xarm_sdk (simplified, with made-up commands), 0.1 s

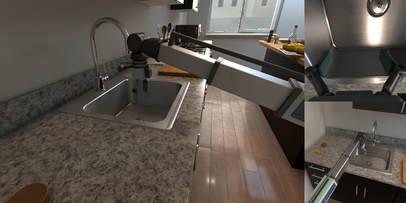R 840 -129 959, 0 0 -100, 1 -100 0, 96. Base. Camera 562 499 1254, 31 -85 -43, -94 -33 -2
arm.set_servo_cartesian([839.8, -129.4, 959.0, 179.8, 0.0, 0.6])
arm.set_gripper_position(850)
base.move(0.0, 0.0, 0.0)

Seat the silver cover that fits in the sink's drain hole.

finish()
